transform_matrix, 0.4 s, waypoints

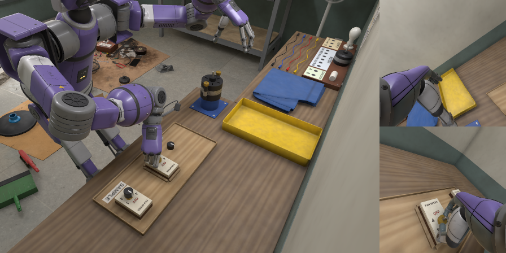R 462 -105 35, 0 1 -100, 51 -86 -1, 8, tips 17 30 106, 18 63 108, 7 44 67, -10 41 60. L 524 251 340, 0 0 -100, -100 0 0, 96, tips 15 12 123, 21 -106 124, 4 -106 125, -13 -107 122. Base. Camera 840 -590 761, -35 65 -67, 86 51 5
right matrix: 0.858 0.513 0.001 0.462 0.513 -0.858 0.014 -0.105 0.008 -0.011 -1.000 0.035; gripper: 0.008; thumb: 0.017 0.030 0.106; index: 0.018 0.063 0.108; middle: 0.007 0.044 0.067; ring: -0.010 0.041 0.060
left matrix: 0.000 -1.000 0.003 0.524 -1.000 0.000 -0.001 0.251 0.001 -0.003 -1.000 0.340; gripper: 0.096; thumb: 0.015 0.012 0.123; index: 0.021 -0.106 0.124; middle: 0.004 -0.106 0.125; ring: -0.013 -0.107 0.122
base: 0.000 0.000 0.000

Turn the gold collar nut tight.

right matrix: 0.925 -0.380 -0.001 0.461 -0.380 -0.925 -0.001 -0.103 0.000 0.001 -1.000 0.035; gripper: 0.000; thumb: 0.018 0.036 0.104; index: 0.019 0.057 0.105; middle: 0.007 0.044 0.064; ring: -0.010 0.042 0.057
left matrix: 0.000 -1.000 0.000 0.525 -1.000 0.000 0.000 0.251 0.000 0.000 -1.000 0.339
base: -0.001 0.000 0.000
